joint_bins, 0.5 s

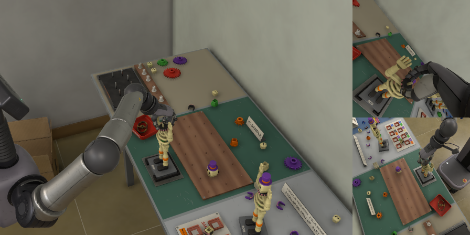R joints 143 25 51 92 -77 -64 69, 555 -60 202, 0 2 -100, 98 -19 0, 23, tips 13 20 104, 20 55 105, 6 57 105, -8 36 47. Torso joints 617. Base. Camera -61 -1037 1245, 43 62 -66, 83 -56 1

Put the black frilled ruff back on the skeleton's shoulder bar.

128 128 128 128 128 128 128 112 128 121 128 128 137 128 128 133 128 128 128 131 128 128 128 128
